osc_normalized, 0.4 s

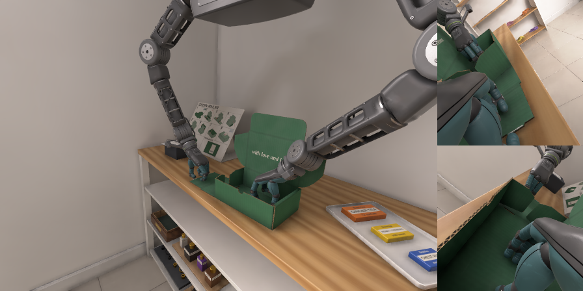R 36 -83 797, -1 0 -100, -4 100 0, 42, tips 15 17 124, 24 75 125, 6 74 125, -10 41 62. L -11 219 779, 1 -12 -99, -4 99 -12, 22, tips 16 -21 106, 17 -72 108, 6 -44 74, -10 -40 66. Base. Camera -508 -445 1185, 65 71 -29, 74 -67 3

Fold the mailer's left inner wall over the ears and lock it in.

[0.000, 0.000, -0.013, 0.000, 0.000, 0.000, 0.43, 0.000, 0.000, 0.000, 0.000, 0.000, 0.000, 0.000, 0.000, 0.000, 0.000, 0.000, 0.000, -0.002, -0.064, -0.014, 0.000, 0.000, 0.000, 0.54, 0.000, 0.000, 0.000, 0.000, 0.000, 0.000, 0.000, 0.000, 0.000, 0.000, 0.000, 0.000, 0.000, 0.000, 0.000]
